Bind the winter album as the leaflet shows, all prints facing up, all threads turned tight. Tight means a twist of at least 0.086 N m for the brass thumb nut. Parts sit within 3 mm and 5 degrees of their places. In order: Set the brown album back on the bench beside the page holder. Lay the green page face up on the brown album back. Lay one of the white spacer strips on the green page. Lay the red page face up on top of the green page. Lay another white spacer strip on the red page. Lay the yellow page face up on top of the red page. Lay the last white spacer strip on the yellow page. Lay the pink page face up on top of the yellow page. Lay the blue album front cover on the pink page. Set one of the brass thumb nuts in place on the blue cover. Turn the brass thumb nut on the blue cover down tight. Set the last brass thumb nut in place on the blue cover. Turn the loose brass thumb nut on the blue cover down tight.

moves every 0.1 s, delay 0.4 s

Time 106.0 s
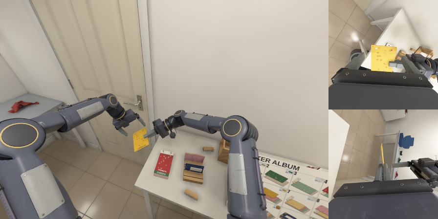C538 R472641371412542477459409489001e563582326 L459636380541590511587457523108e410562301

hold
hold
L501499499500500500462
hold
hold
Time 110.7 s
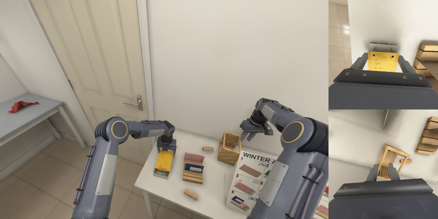C538 R615646369496600499400496496032e588562300 L503685374500600500597500474089e454584329

hold
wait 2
R497499499 L498499499
R496499499 L497499499
hold
hold
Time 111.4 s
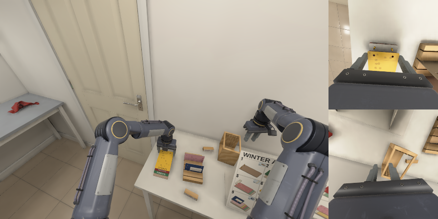C538 R620646369500600500400500497032e589563301 L503685374500600500597500474089e454584329

hold
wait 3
L502501507
L504503513499501500500
L503502509
L500500502
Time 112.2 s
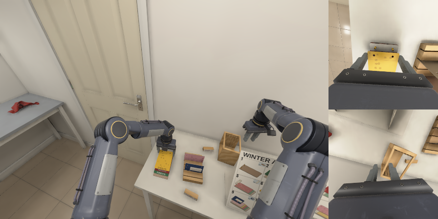C538 R619646369500600500400500497032e589562301 L503685374500600500597500474089e453584329

R499498498 L499499499
hold
hold
L499500499
L499501499501500500500
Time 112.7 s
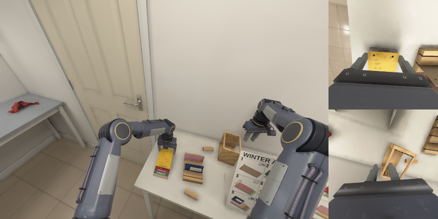C538 R619646369500600500400500497032e589562300 L504686378500600499596500474089e455588330

L498503499
L499504499
L499505499
L499505499
L499505499
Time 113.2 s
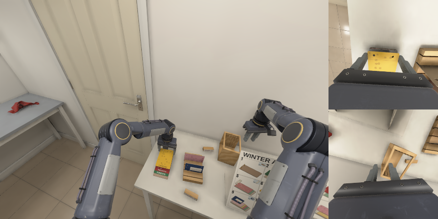C538 R619646369500600500400500497032e589562301 L504687378500600500596500474089e455588331

L499504499
hold
hold
hold
L499499499500500499515
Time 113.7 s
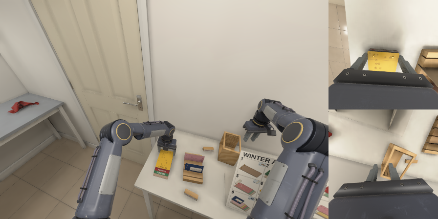C538 R619646369500600500400500497032e589562301 L504690378500600500596500474089e455589331

hold
hold
hold
hold
hold
hold
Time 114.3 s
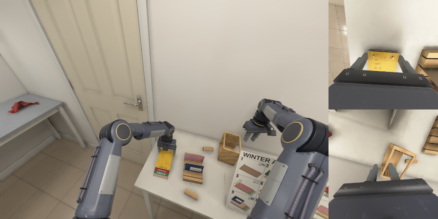C538 R619646369500600500400500497032e589562300 L504690378500600500596500474090e455590331

hold
R499507499 L498477499
R499514498 L494455499500498499504
R499514498 L482445500500494495500
R499507499 L468451500500490491500
R498502499 L458456501500487489500
L454457502500486488500
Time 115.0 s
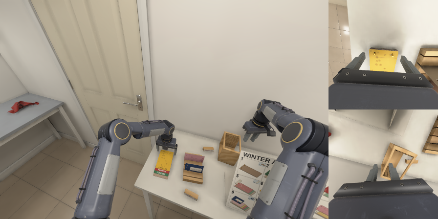C538 R619648369500600500400500497032e589563301 L504684378501600500597500474104e454588331

L454459501499486487500
L454459502499485487500
L454459502500485487500
L457462501500486488500
L463467501500488490500
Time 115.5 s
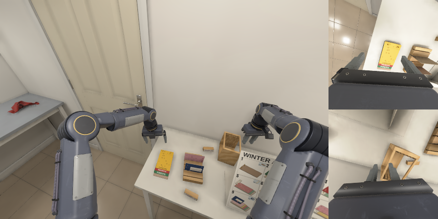C538 R619651369500600500400500497032e589564302 L486660379517598502598483494108e434572321

L469473501500490491500
R500500499 L479481501500493494500
L486488500500496496500
L494494500
hold
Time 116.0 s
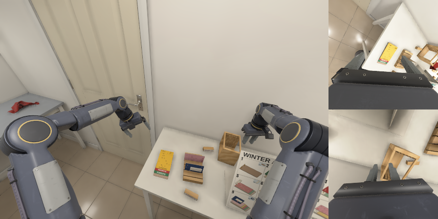C538 R619651369500600500400500497032e590564302 L464640380537592509591462518108e414564306

hold
hold
hold
hold
R500499499
